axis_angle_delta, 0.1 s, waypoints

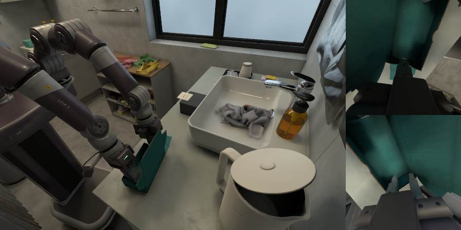R 573 -77 51, 43 -9 -90, 87 -21 44, 31. L 574 76 44, 13 -6 -99, -99 1 -13, 2. Base. Camera 816 -294 559, -28 71 -64, 95 31 -7

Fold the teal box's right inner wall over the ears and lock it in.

right position: -0.2 -0.1 -0.8; rotation: 0.38 0.92 -0.08 1.7; gripper: 3.1
left position: -0.2 0.1 -0.6; rotation: 0.07 0.97 -0.24 1.2; gripper: 0.6
base: 0.0 0.0 0.0
